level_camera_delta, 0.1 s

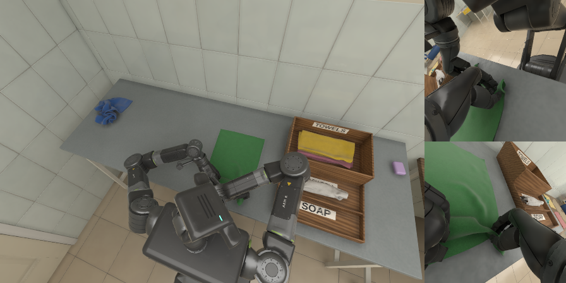R 53 993 324, 1 100 0, 85 -1 52, 3, tips 15 40 123, 21 58 125, 4 59 125, -12 53 122, -27 56 109. L -89 992 378, 1 100 -2, -60 2 80, 1, tips 18 -42 122, 20 -59 125, 4 -57 123, -13 -53 122, -28 -56 109. Base. Camera 1010, -6 84 54, 100 7 0

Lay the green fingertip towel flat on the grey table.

R501503498500500500497t502513495i500492497m500496498r500500500l500500500 L498502499500500500499t499490496i500509497m500500500r500499500l500500500 B500500500
